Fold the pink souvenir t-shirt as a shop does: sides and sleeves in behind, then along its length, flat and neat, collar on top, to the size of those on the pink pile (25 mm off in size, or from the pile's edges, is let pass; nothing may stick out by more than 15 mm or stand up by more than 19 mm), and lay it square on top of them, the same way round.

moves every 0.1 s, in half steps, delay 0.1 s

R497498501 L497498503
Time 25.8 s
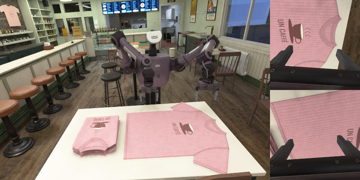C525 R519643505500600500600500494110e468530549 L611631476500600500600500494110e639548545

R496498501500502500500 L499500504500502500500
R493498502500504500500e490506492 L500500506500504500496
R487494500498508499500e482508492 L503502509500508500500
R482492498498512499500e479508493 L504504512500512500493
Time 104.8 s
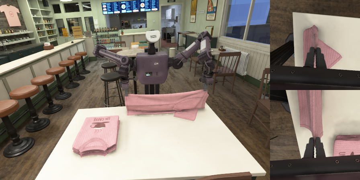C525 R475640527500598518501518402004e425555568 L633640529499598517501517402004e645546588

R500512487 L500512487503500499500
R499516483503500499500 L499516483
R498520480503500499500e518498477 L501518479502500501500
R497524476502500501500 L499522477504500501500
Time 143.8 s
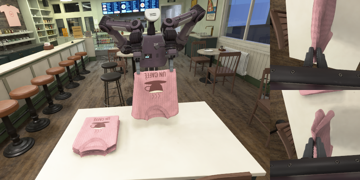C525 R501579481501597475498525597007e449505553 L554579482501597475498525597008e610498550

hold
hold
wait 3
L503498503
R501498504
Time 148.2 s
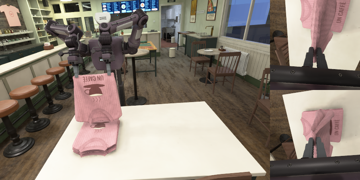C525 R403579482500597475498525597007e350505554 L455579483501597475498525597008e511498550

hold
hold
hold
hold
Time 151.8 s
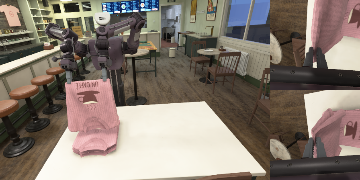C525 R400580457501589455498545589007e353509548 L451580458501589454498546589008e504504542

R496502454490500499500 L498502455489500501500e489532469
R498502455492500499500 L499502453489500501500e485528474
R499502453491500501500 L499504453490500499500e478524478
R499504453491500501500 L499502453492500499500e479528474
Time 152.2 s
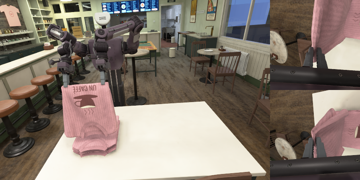C525 R399581446501586448498552586007e356512544 L451581447501586448498552586008e502509537

R499504451492500499500 L499504451492500499500e482536471
R500504448492500499500e525540468 L500506448491500501500
R499506445492500499500e526546466 L501506446491500501500
R499508447492500499500 L499506445492500499500
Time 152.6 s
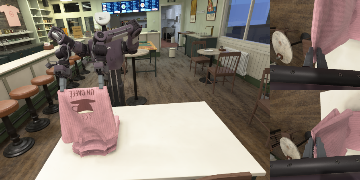C525 R399582434501582443498557582007e361517539 L451583435501582443498557582008e498515532

R500508448492500499500 L499508447494500500500
R500512454494500500500 L498512455494500500500e468546475
R500512462494500500500 L502512463e471546478
R501514473 L502516473496500501500
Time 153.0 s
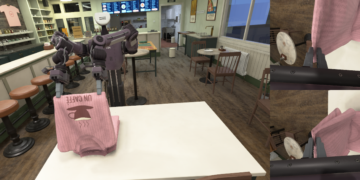C525 R398585422501580440498560580007e367524534 L450585423501580440498560580008e491521528

R499516483e528542480 L502516482
R501522492 L501522490
R497528495 L500528494
R499530497 L499532497
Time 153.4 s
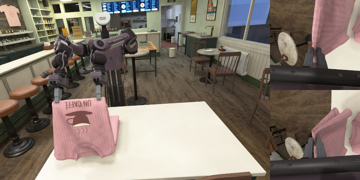C525 R398590416501579439498561579007e371530531 L451590417501579438498562579008e488527525

R500532500 L503530499
R500530500 L502528501
R501526503 L501526503
R501520504 L501522504
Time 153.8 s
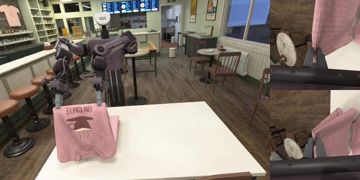C525 R398597415501579438498562579007e372534529 L450597416501579438498562579008e488531524

R498518506 L503516505
R498512506 L501512504
R500506506 L501508504
R501502504 L501502504
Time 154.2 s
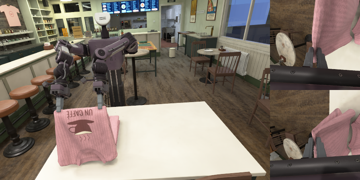C525 R398601414501579438498562579007e372536529 L450601416501579438498562579008e488533523

hold
R500498506
hold
hold
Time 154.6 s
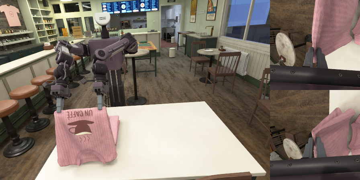C525 R399602414501579438498562579007e372537529 L450602416501579438498562579008e488533523

hold
hold
R499498508
hold
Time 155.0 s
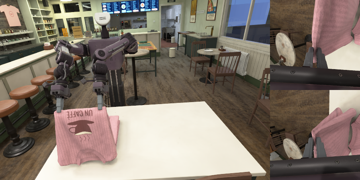C525 R398602414501579438498562579007e372537529 L450602416501579438498562579008e488533523

hold
hold
hold
hold
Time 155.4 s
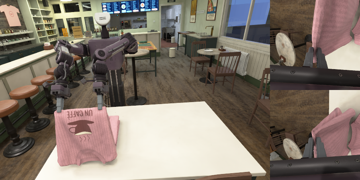C525 R398602415501579438498562579007e371536529 L450602416501579438498562579008e488533523

hold
hold
hold
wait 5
R496500507 L499500508501500498500
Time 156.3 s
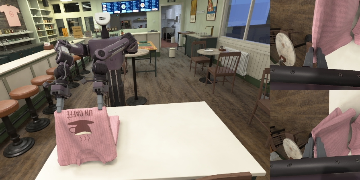C525 R398602415501579438498562579007e371536529 L450602416501579438498562579008e488533523

R492502510 L498502512
R493502515 L498504514
R498504518 L501504517
R501506521 L501506521
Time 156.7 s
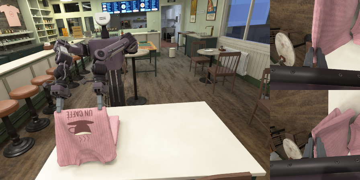C525 R397603416501579438498562579007e369536529 L450603417502579439498561579008e488533523

R501508523 L503508524
R499506527 L501506528
R499506534 L500504532
R498506539 L500504538
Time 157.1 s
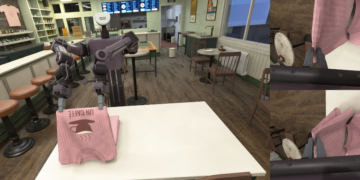C525 R398605421501579438498562579007e364535530 L450605422502579438498562579008e492531524

R498504544 L501506542e523504499
R500502546e480488510 L502502545e530508499
R500504546 L501504547
R500504546 L501504547
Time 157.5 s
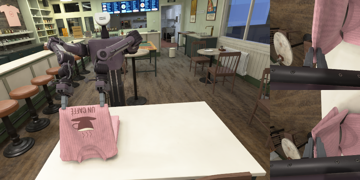C525 R397606430501579438498562579007e357531533 L450606431502579438498562579008e499530525

R500504546 L500504546
R499506542 L499506542
R498510539 L499510540
R500516538 L500514538
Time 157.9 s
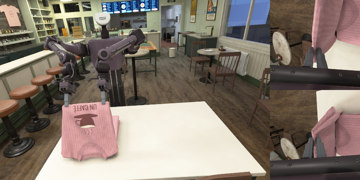C525 R397608439501579438498562579007e350530537 L450608440502579438498562579008e504528526

R501520536 L501520536
R501526534 L501526534
R499528534e491506501 L499530534498500499500
R499532534498500499500e492510499 L499532534
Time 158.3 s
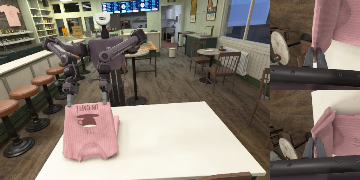C525 R397613446501579438498562579007e346530538 L449613447502579438498562579008e507528527

R499534534e492512499 L499534534
R499536534498500499500 L500534532497500501500
R500532532 L502534532
R500534532497500501500 L502534532498500499500
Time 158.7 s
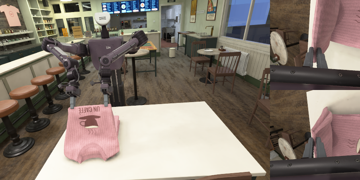C525 R397621453502578437498563578007e343532539 L449620454501578437498563578008e508531526

R500532532496500501500 L500532532498500499500
R499530534e487524500 L499530534498500499500
R499528534498500499500e483532501 L499528534496500499500
R499528534498500499500e485528501 L499528535
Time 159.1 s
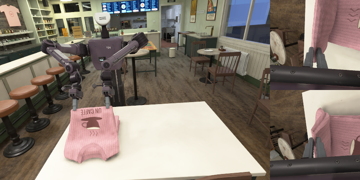C525 R397628459501576435498565576007e340536539 L449628460502577436499564577008e508534525

R499528534 L499528534497500501500
R499528534496500501500 L502526532497500501500
R501526530 L503526530496500501500
R501522528e492526499 L501524528
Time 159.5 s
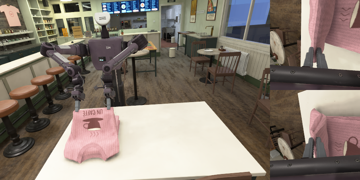C525 R396635466501575434498566575007e337540540 L449634467502575434498566575008e508536524

R500520525498500499500e487532502 L500520525498500499500
R499518523e489526503 L501518523
R500514519498500499500 L500514519498500499500
R501510515 L501510517
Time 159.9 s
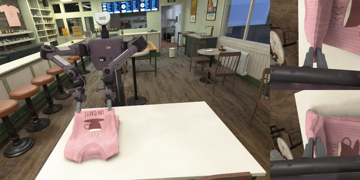C525 R396639471502574433499567574007e334546541 L449639472502574433499567574008e507539523

R502510513497500501500 L501510515498500499500
R501506511 L501506511
R501504509 L500504506
hold
